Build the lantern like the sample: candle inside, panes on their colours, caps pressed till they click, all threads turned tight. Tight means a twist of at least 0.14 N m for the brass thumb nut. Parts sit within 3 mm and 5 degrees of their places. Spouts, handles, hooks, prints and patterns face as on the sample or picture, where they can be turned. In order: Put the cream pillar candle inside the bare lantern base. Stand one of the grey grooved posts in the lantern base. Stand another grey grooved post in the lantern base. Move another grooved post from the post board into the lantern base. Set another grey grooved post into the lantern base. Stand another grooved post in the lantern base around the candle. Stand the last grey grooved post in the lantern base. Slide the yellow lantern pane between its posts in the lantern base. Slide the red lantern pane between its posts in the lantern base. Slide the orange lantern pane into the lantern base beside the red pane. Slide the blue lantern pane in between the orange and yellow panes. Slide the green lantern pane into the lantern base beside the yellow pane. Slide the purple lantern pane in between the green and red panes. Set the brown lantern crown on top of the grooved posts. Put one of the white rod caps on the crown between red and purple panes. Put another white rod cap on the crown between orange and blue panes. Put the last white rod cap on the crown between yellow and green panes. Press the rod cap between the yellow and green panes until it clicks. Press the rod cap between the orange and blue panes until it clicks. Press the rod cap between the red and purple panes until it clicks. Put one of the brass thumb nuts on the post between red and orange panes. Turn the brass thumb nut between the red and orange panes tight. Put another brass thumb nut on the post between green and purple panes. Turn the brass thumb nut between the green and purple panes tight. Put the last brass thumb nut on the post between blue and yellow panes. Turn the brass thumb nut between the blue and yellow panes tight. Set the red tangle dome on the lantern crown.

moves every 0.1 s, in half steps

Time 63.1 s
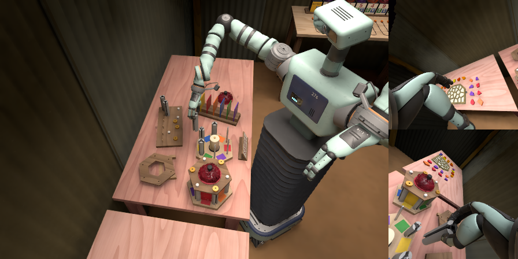C549 R497709452500600500452500412023t513520604i520556605m505557605e534639536 L568614320500600500590500544081t513510603i518411604m503410605e645619323

R580486432500462500500e478488463
R577490435498462500500
R570498440498462498500
R558510452500464498500
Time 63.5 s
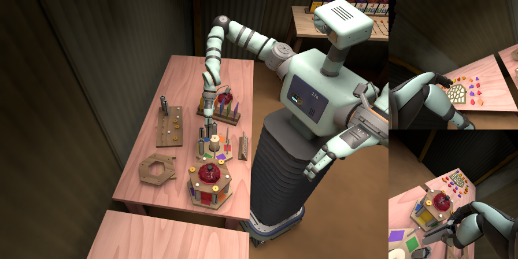C549 R513708437500600500479500402023t513520604i520556605m505557605e529637528 L569614320500600500590500544081t513510603i518411604m503410605e645619322

R544520463500470500500
R526522481498480500500
R511520496498490500500
R504510503t500517496
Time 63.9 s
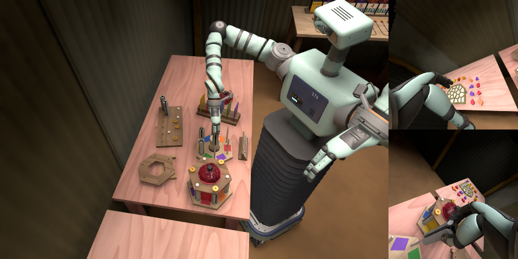C549 R519713432500600500495500400023t513520604i520556605m505557605e525641523 L568614320500600500590500544081t513510603i518411604m503410605e645619322

R502502502
hold
hold
hold
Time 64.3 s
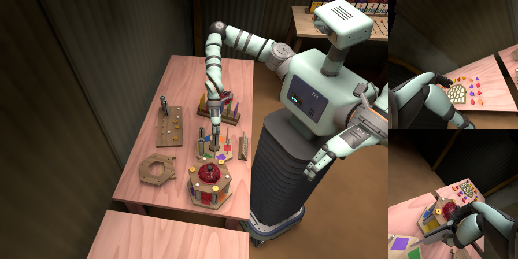C549 R519714432500600500496500400023t512520604i520556605m505557605e525641522 L569614320500600500590500544081t513510603i518411604m503410605e645619322

R502500502500504500500
R502502502500508500500
R502502502
R502502502t502518495
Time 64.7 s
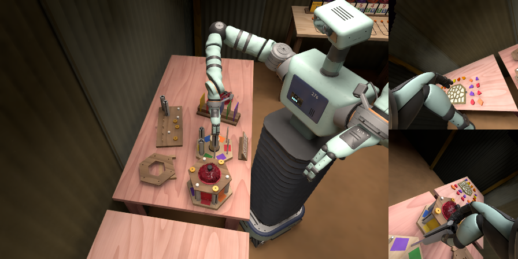C549 R519714432500600500492500400023t512520604i520556605m505557605e525641522 L568614320500600500590500544081t513510603i518411604m503410605e645619322

R502504502
R502506502
R504506503
R504508501
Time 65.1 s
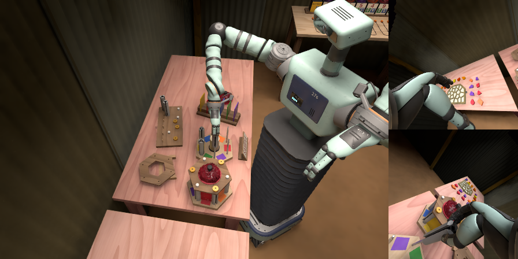C549 R519716432500600500492500400023t512520604i520556605m505557605e525642522 L568614320500600500590500544081t513510603i518411604m503410605e645619322

R502508500
R502506502
R502502502
hold
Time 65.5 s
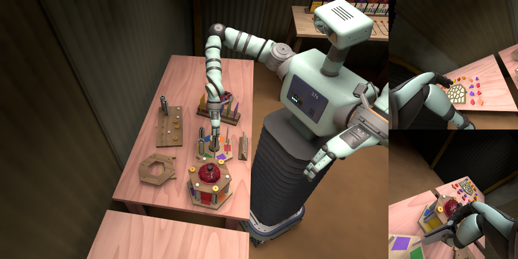C549 R519718432500600500492500400023t512520604i520556605m505557605e524643522 L568614320500600500590500544081t513510603i518411604m503410605e645619322

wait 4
R502498502
hold
hold
hold
R502510502
R502526502500502500500t503518495i499491497
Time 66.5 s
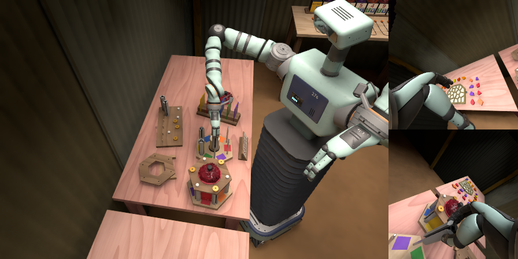C549 R519720432500600500492500400023t512520604i520556605m505557605e524644522 L569614320500600500590500544081t513510603i518411604m503410605e645619322

R502548502
R502570502
R502586500e485556481
R502592500e488562479 Le498502500
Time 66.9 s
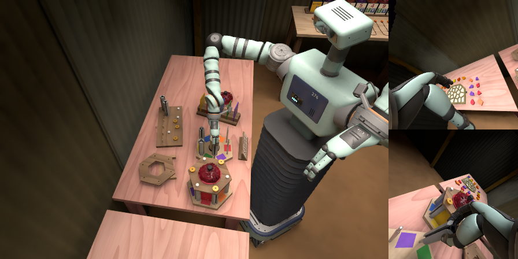C549 R519737432500600500491500400023t513520605i520555605m505557605e522653519 L568614320500600500590500544081t513510603i518411604m503410605e645619322

R504578503
R504556503
R504534503
R502518502
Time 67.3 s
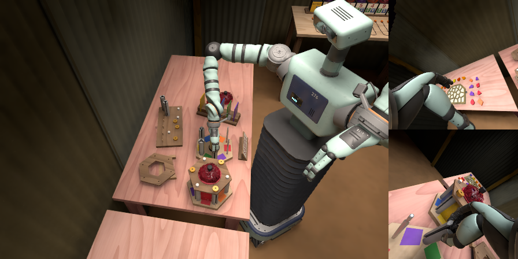C549 R519748432500600500491500400023t513520605i520555605m505557605e521663517 L568614320500600500590500544081t513510603i518411604m503410605e645619322

R502506502
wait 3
Rt501509498i499496499m500495499
Rt499500500i500500501m500499500
Rt500499500i500501500m500501500
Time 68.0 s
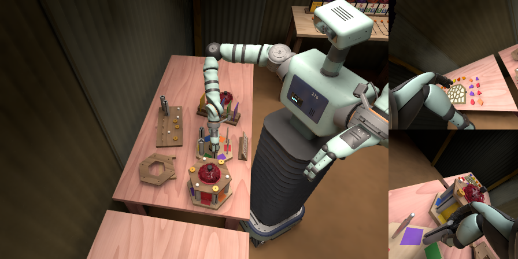C549 R519749432500600500491500400025t513519605i520556605m505557606e521664517 L569614320500600500590500544081t513510603i518411604m503410605e645619322

Rt500499500i500501500m500502500
Rt500498500i500502500m500502500
Rt500497500i500503500m500503500
Rt500493500i500508500m500507500
Rt500495500
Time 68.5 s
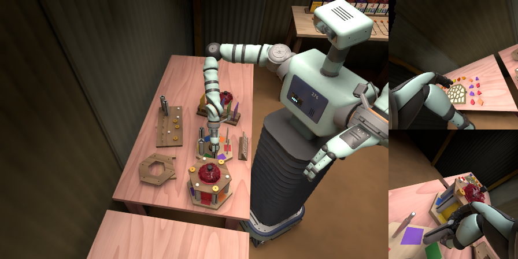C549 R519749433500600500491500400031t512516605i520559605m505560606e521664517 L568614320500600500590500544081t513510603i518411604m503410605e645619322

Rt500497500
hold
hold
hold
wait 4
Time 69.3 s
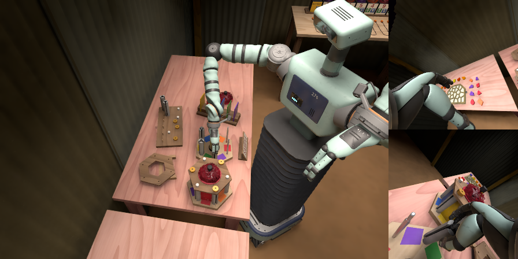C549 R519749433500600500491500400041t512512605i520566605m505566606e521664517 L568614320500600500590500544081t513510603i518411604m503410605e645619322

R502490500
R502478500
R502462502
R502446502
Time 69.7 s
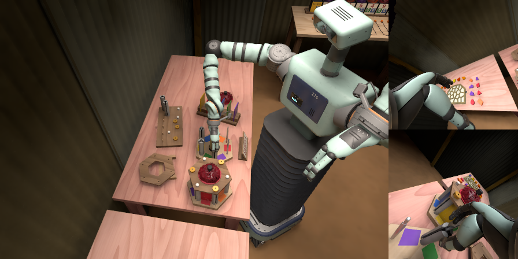C549 R519745432500600500491500400041t512512605i520566605m505566606e521661517 L568614320500600500590500544081t513510603i518411604m503410605e645619322

R499440504500504500500
R494442511500514500500
R482448529500524500500
R464452552500530500500
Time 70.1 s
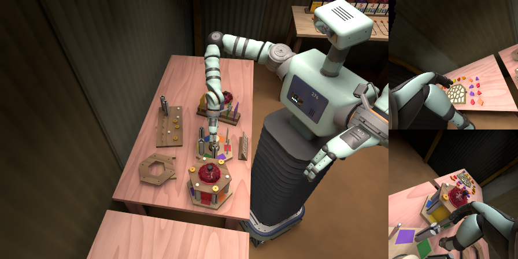C549 R517733435500600500481500402041t512512605i520566605m505566606e523653523 L569614320500600500590500544081t513510603i518411604m503410605e645619322

R448458570500534500500
R438468580500534500500
R435478585502530500500
R435486585502528500500
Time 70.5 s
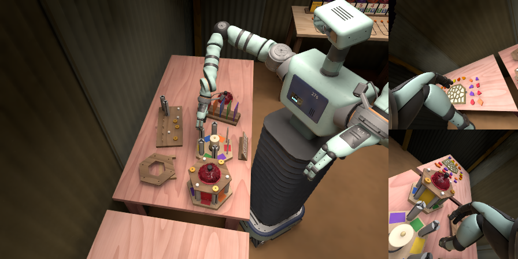C549 R502726454500600500455500410041t512512605i520566605m505566606e531647535 L569614320500600500590500544081t513510603i518411604m503410605e645619322

R433490585500526500500
R433494585500524500500
R433496585500524500500e522488523
R433498587502522500500
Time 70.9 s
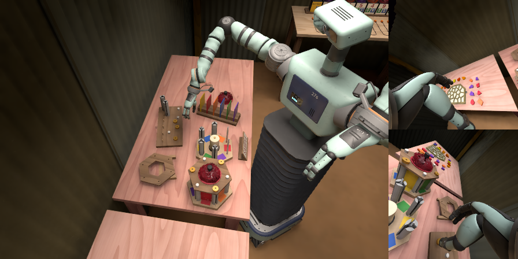C549 R487725473500600500440500420041t512512605i520566605m505566606e537645543 L568614320500600500590500544081t513510603i518411604m503410605e645619322

R433498587502520500500
R435500585502518500500
R435502585500518502500
R435506587500518502500
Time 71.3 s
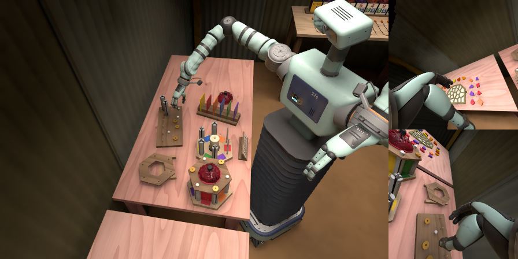C549 R474726490500600500430500428041t512512605i520566605m505566606e540646545 L568614320500600500590500544081t513510603i518411604m503410605e645619322

R435510587502516500500
R435512585502514500500
R435518583502514502500
R436528579500514502500
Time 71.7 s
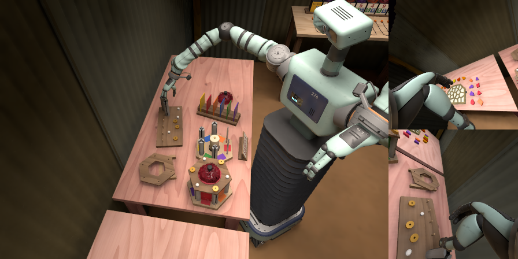C549 R457730511501600500422500438041t512512605i520566605m505566606e538653545 L568614320500600500590500544081t513510603i518411604m503410605e645619322

R444538569500512502500
R457550555502510502500
R473550536e484564477
R491538515502504500500e492550486
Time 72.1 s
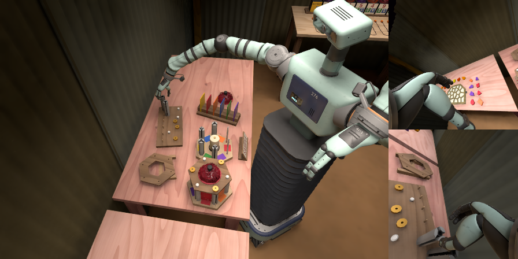C549 R449739521500600500419500442041t512512605i520566605m505566606e533666540 L568614320500600500590500544081t513510603i518411604m503410605e645619322

R502522502
R504508499
hold
hold
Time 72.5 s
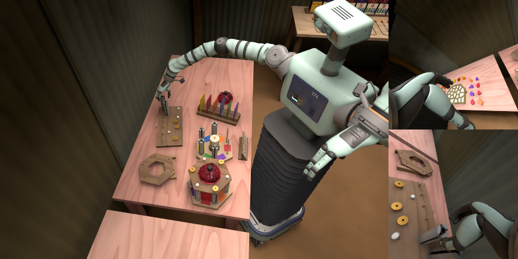C549 R449743522500600500418501443041t512512605i520566605m505566606e533670539 L568614320500600500590500544081t513510603i518411604m503410605e645618322

hold
hold
hold
R503496496
R503494496
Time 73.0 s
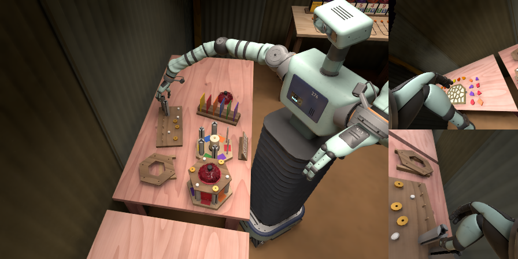C549 R448743522500600500418501443041t512512605i520566605m505566606e533669539 L568614320500600500590500544081t513510603i518411604m503410605e645618322

hold
hold
hold
R502506500
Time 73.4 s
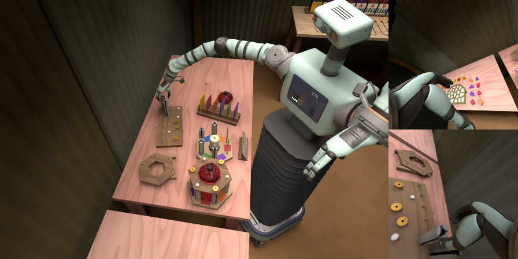C549 R448743521500600500418501443041t512512605i520566605m505566606e533669539 L568614320500600500590500544081t513510603i518411604m503410605e645618322

R502514500
R502520500500502502500
R502522498t500504500i500497500m500497500e501530496
R502522498t500507500i500495500m500494500
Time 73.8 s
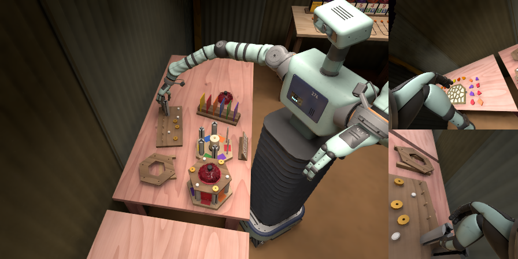C549 R448748521500600500417500444038t512514605i520564605m505564606e533674538 L568614320500600500590500544081t513510603i518411604m503410605e645618322

R504518501500500500500i500495500
Rt500505500i500495500m500494500
R502500500t500505500i500495500m500494500
Ri500495500m500494500
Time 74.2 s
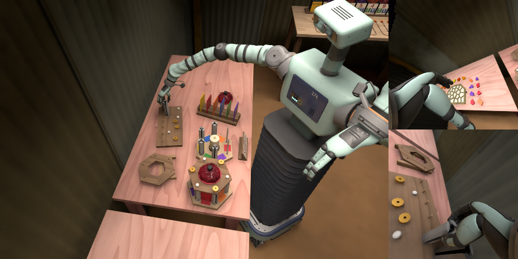C549 R448750521500600500417500444026t512520605i520558606m505558606e533677537 L568614320500600500590500544081t513510603i518411604m503410605e645618322

Rt500500499i500494500m500499500e502508500
Rt500505499i499498500m500498499
Rt501512497i499496499m500495498
Rt502519495i499494498m500492497
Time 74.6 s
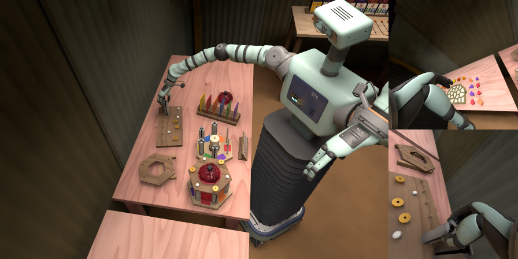C549 R448750521500600500417500444024t512520604i520557606m505557606e533677537 L568614320500600500590500544081t513510603i518411604m503410605e645619322

Rt502519494i499492497m500491496
R502494500t502519495i499491497m499490496
R502484498t502518495
R504470499
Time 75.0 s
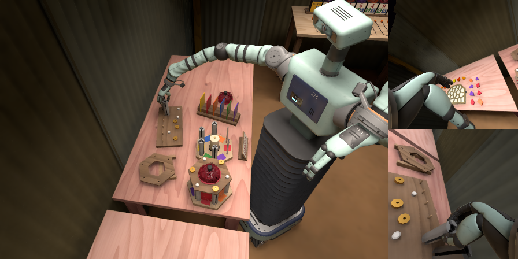C549 R448748521500600500417500444022t513522604i521556605m505556605e533677538 L568614320500600500590500544081t513510603i518411604m503410605e645619322

R506454499m500491497
R509440496500496500500
R525430484500488500500
R544426472500482500500
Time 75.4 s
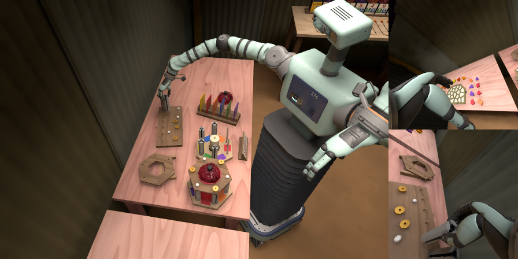C549 R452736519500600501421500439022t513522604i521556605m505556605e536668543 L568614320500600500590500544081t513510603i518411604m503410605e645619322

R562432461498478500500
R574442453498474500500
R581450446498470498500
R586456445500466498500
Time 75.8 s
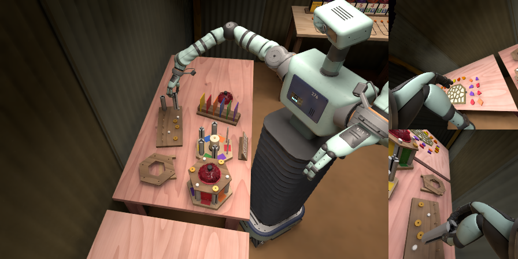C549 R465725510499600500432500426022t513522604i521556605m505556605e544656551 L568614320500600500590500544081t513510603i518411604m503410605e645619322

R586460445500464498500
R583464447498464498500
R579468448498464498500
R579472450498462498500
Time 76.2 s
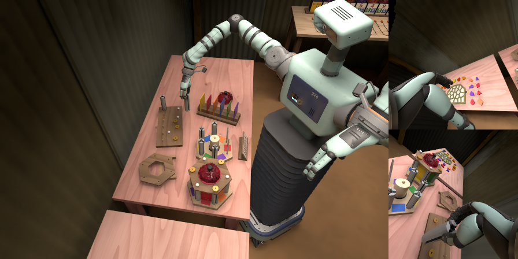C549 R485717497499600501457501410022t513522604i521556605m505556605e550648555 L568614320500600500590500544081t513510603i518411604m503410605e645619322

R576476451498462498500
R572478453498462500500
R567478456498464500500
R565480457498464498500
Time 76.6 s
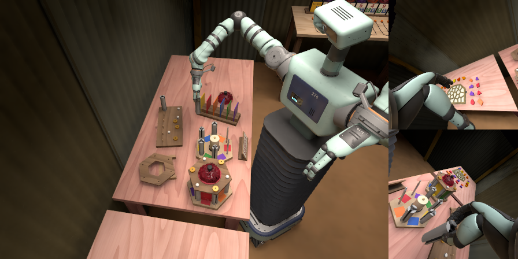C549 R500713487499600500483500401022t513522604i521556605m505556605e553644556 L568614320500600500590500544081t513510603i518411604m503410605e645619322

R563482459498462498500
R560482461500462498500
R556484464500464498500
R553486465498464500500
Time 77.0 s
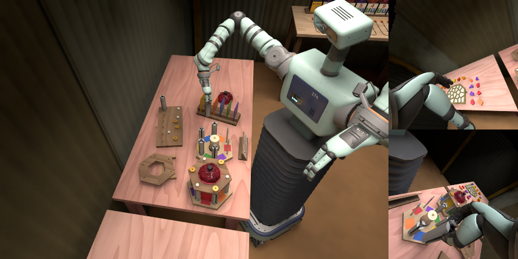C549 R512710479500600501511501401022t513522604i521556605m505556605e552645555 L568614320500600500590500544081t513510603i518411604m503410605e645619322

R553488467498464500500e485504491
R551488469500464500500
R548488471500464500500
R546492472498464498500
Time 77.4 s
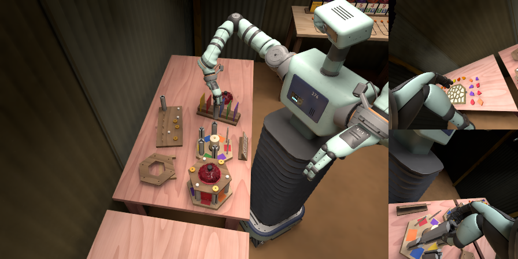C549 R523708472499600500537500407022t513522604i521556605m505556605e549646553 L568614320500600500590500544081t513510603i518411604m503410605e645619322

R542494471498464498500
R542494473500464500500
R539496477500464500500
R537500478500464500500
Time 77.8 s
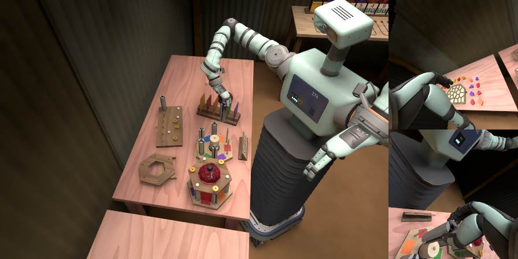C549 R531708466500600500561500421022t513522604i521556605m505556605e543651549 L568614320500600500590500544081t513510603i518411604m503410605e645619322

R534504480500464500500
R532506482500464500500
R525512484500466498500
R518518489500470498500
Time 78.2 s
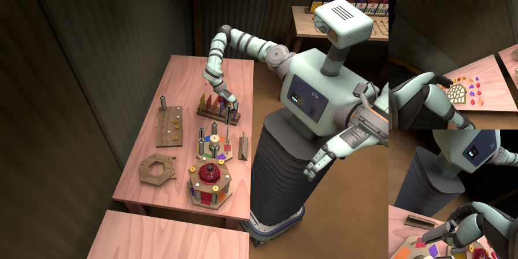C549 R537710462500600500580500440022t513522604i521556605m505556605e536656544 L568614320500600500590500544081t513510603i518411604m503410605e645619322

R511518494500480500500
R506514499500490500500
R504508503500496500500
hold
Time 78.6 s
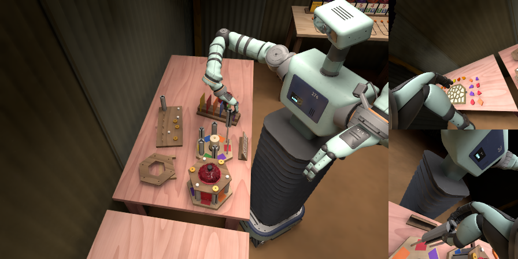C549 R538713462500600500584500446022t513522604i521556605m505556605e534660541 L568614320500600500590500544081t513510603i518411604m503410605e645619322

Rt501517495i498491497
hold
hold
hold
hold
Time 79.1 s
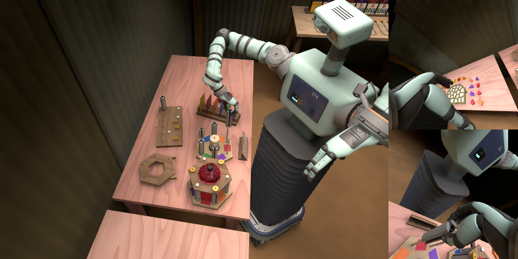C549 R538714462500600500584500446022t512522604i520556605m505556605e534660541 L568614320500600500590500544081t513510603i518411604m503410605e645619322

R502498502
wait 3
R502500500498500502500
R502504502497504504500
R501506504498504502500
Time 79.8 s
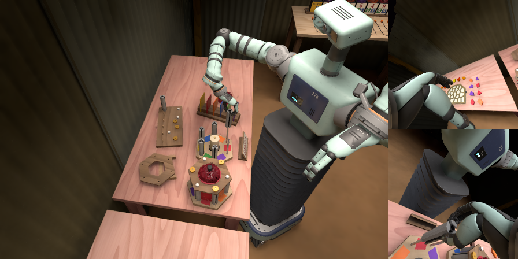C549 R538714462500600499584500446022t512522604i520556605m505556605e535660542 L568614320500600500590500544081t513510603i518411604m503410605e645619322

R502508502
R502508500e498498500
R502506500
R502506500
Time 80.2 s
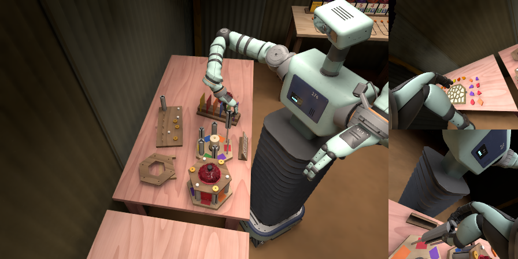C549 R538717462499600499583500445022t512522604i520556605m505556605e535660542 L568614320500600500590500544081t513510603i518411604m503410605e645619322

R502508500
hold
R504500503
hold
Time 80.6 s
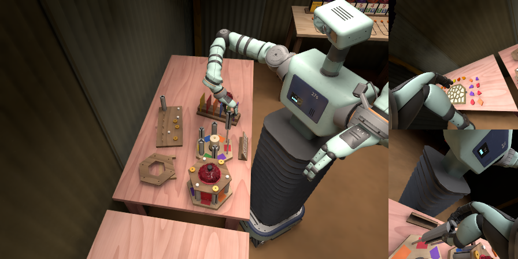C549 R538718462499600499583500445022t512522604i520556605m505556605e535661542 L568614320500600500590500544081t513510603i518411604m503410605e645619322

hold
hold
R502510500
R502526500
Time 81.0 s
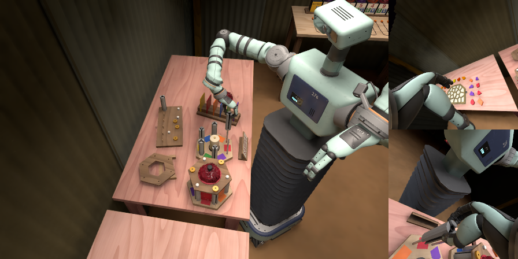C549 R538719462499600499583500445022t512522604i520556605m505556605e535661542 L568614320500600500590500544081t513510603i518411604m503410605e645619322

R502550500
R502570500
R502586500
R502592500
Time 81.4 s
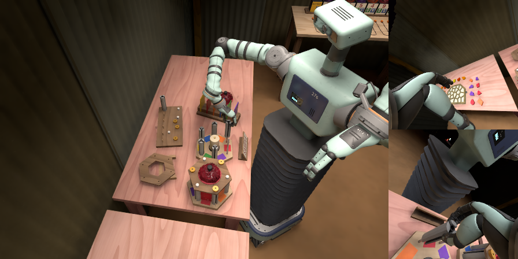C549 R538734462500600499583499445022t512522604i520556605m505556605e534670540 L568614320500600500590500544081t513510603i518411604m503410605e645619322

R502576502
R502556502
R502534500
R502518500
